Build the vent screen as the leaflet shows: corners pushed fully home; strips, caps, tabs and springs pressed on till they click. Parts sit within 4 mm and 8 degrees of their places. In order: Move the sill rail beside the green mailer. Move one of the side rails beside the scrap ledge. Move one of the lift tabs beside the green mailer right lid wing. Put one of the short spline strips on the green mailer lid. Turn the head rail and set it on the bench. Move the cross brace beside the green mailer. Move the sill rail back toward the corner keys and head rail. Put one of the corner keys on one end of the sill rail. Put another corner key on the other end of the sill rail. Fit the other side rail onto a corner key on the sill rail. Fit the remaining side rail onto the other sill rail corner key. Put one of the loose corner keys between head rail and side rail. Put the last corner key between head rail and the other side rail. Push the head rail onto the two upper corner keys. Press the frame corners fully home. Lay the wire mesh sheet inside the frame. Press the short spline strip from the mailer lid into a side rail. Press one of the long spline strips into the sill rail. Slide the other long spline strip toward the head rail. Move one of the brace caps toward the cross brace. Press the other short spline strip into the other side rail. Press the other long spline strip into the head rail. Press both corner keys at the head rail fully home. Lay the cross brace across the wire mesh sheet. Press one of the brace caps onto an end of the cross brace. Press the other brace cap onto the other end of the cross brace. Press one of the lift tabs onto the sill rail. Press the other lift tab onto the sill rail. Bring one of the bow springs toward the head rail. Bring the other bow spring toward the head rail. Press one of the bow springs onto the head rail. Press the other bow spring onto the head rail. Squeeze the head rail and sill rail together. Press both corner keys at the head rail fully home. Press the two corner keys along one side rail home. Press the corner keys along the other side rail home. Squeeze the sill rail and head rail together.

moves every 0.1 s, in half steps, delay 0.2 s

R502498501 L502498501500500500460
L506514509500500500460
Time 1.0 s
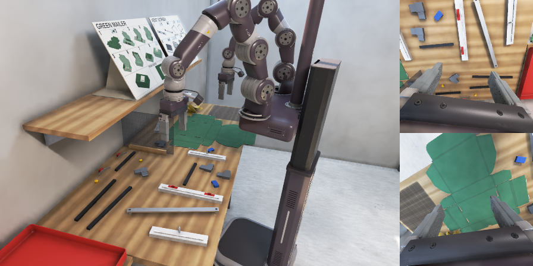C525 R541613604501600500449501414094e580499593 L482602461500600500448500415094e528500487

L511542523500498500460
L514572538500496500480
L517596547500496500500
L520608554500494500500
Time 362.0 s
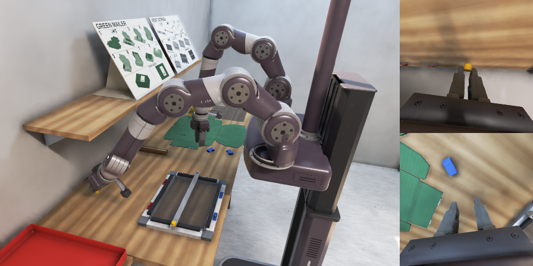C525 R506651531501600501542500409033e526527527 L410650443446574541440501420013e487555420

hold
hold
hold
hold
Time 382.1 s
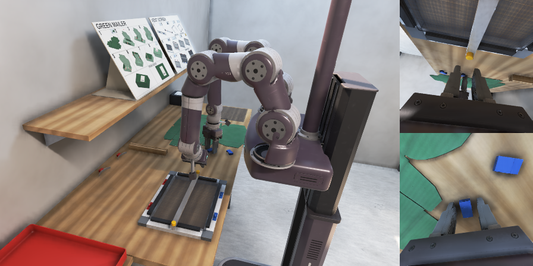C525 R522668548500600500565500424043e526541546 L505650490517574565403499526025e507540446

R501498498
R504494498
R504492498502500501460
R501494498500500500460
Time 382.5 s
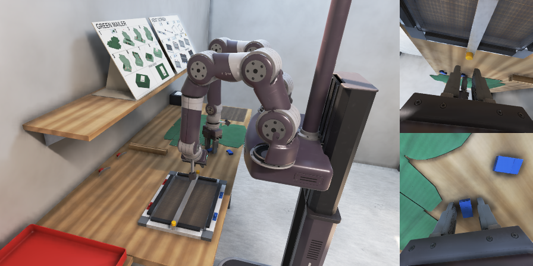C525 R523668548500600500565500424043e526541546 L505650490517574565403500526025e507540446

R500498500500500500463
hold
R501498498
hold
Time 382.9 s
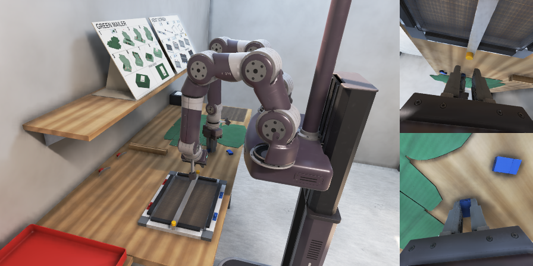C525 R522667548500600500565500424020e526540546 L505650490517574565403500526025e507540446

hold
R501478498
R501456498
R502442497
R502440497
R501448498e527456480
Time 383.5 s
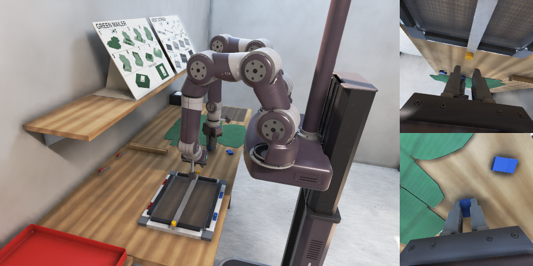C525 R522662548500600500565500424020e528533544 L505650490517574565403500526025e507540446

R501460498e526468482
R501478498e520484487 Le500500500
hold
hold
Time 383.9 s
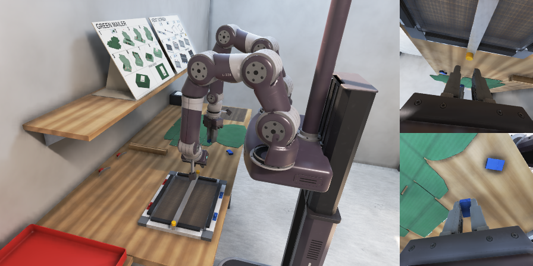C525 R522652548500600500565500424020e534526541 L505650490517574565403499526025e507540446

hold
hold
B499494500
B497484500
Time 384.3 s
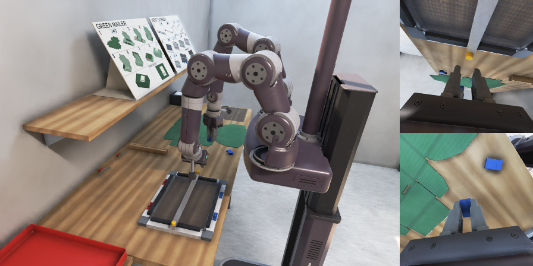C525 R522652548500600500565500424020e534526541 L505650490517574565403500526025e507540446

B495471500
B493459499
B491449499
B489442499
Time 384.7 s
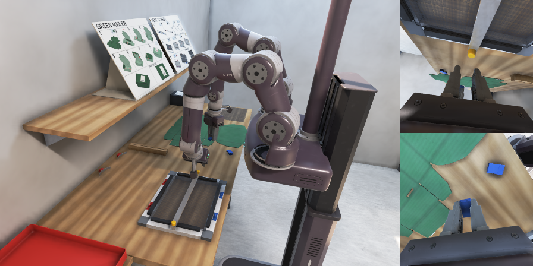C525 R525652554500600501565500424020e538526551 L508650497517574565403500526025e511540456

B488437499
B488434499
B488433499
B488435499
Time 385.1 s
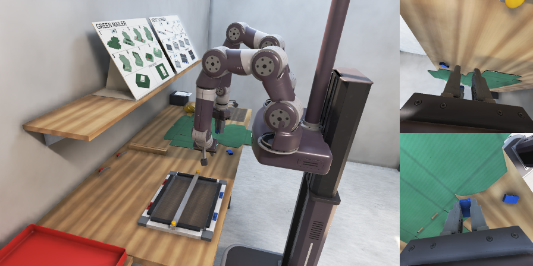C525 R537652578500600500565500424020e550526574 L519650520517574565403499526025e522540479

B489440499
B490446499
B492454500
B494465500
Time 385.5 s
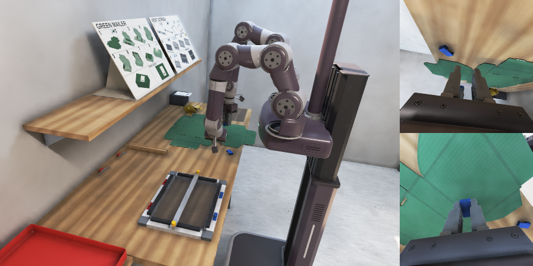C525 R548652603500600500565500424020e561526597 L531650545517575564404500526025e533540503

B496477500
B498489499
R500496493
hold
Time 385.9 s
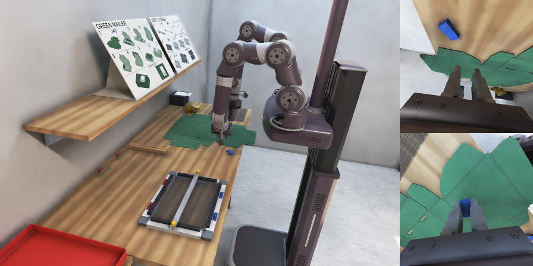C525 R554652615500600500565500424020e565526607 L536650558517575564404499526025e538540513

hold
hold
hold
hold
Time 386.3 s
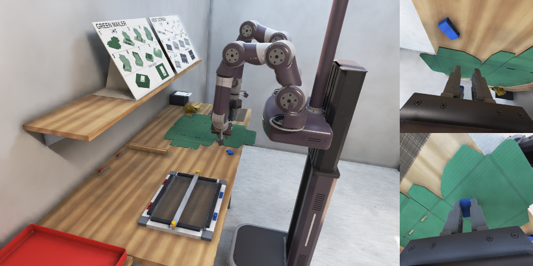C525 R554652614500600500565500424020e566526607 L536650557517574565404500526025e538540513

hold
hold
L506500492491492498518
L510502487481484499500
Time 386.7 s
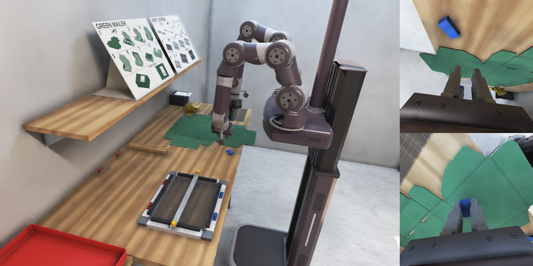C525 R554652615500600500565500424020e566526607 L536650557517574565404500526025e538540513

L514504481471476499500
L517506477466472499500
L518506476464470498500
L519506474462470497500
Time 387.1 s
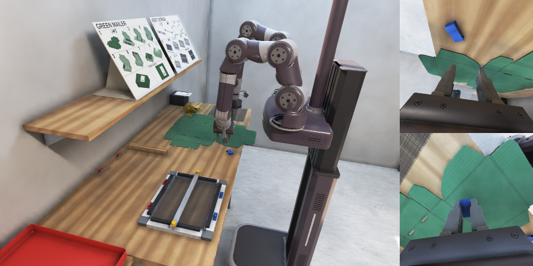C525 R554652615500600500565500424020e566526607 L538651555511583555401504514043e544535516

L517504473461470499500
L517504473461470499500
L520506473462470497500
L520508473462470497500
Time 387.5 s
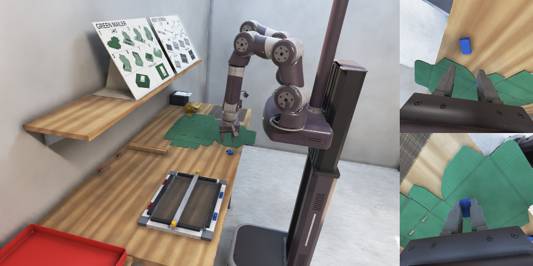C525 R554652615500600500565500424020e566526607 L541652549502595532401506490043e551530522

L519508474466472499500
L517512477471476499500
L512522484480484497500
L508528489488490499500
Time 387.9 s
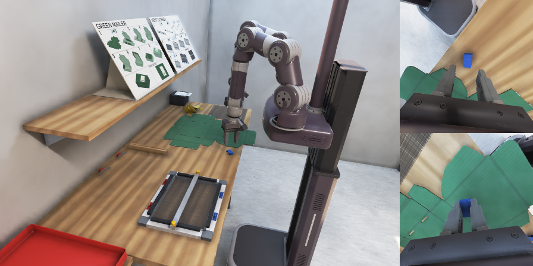C525 R554652615500600500565500424020e566526607 L545654545499600508405502468043e552529532

L505520494
hold
hold
hold
